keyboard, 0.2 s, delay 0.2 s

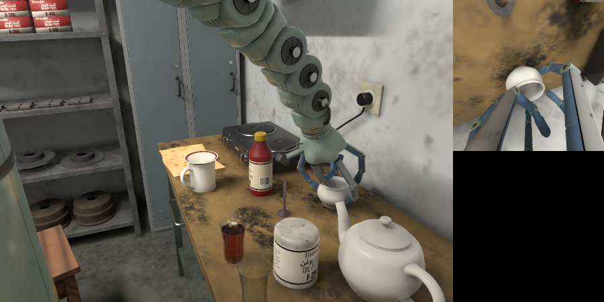R 252 372 688, 38 87 32, 66 -50 56, 81, tips 0 44 118, 42 -14 192, 29 39 192, -29 39 192, -44 -14 192. Camera 413, -2 36 93, 100 4 0

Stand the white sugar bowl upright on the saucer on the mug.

> a3 r27 x1
